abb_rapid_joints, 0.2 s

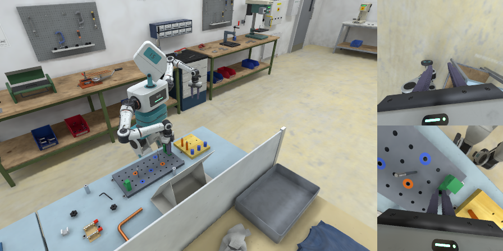R joints 75 52 -83 116 -100 90 -132, 402 -213 48, 0 0 -100, -28 96 0, 11. L joints 51 132 -52 132 113 -78 106, 201 470 183, 0 0 -100, 98 17 0, 50. Torso joints 357. Base. Camera 1253 -1160 1147, -47 68 -56, 83 56 -2
T_ROB_R: MoveAbsJ [75.1,51.8,-82.9,115.9,-100.2,89.8,-132.5], vmax, fine, tool0;
T_ROB_R: g_MoveTo 10.6;
T_ROB_L: MoveAbsJ [51.0,132.1,-52.2,131.8,113.2,-78.3,105.8], vmax, fine, tool0;
T_ROB_L: g_MoveTo 50.0;
Set_torso [357.2];
Set_base [0.0,0.0,0.0];

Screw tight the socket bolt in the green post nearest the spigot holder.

T_ROB_R: MoveAbsJ [73.6,51.7,-81.2,115.9,-100.9,90.6,-105.1], vmax, fine, tool0;
T_ROB_R: g_MoveTo 0.0;
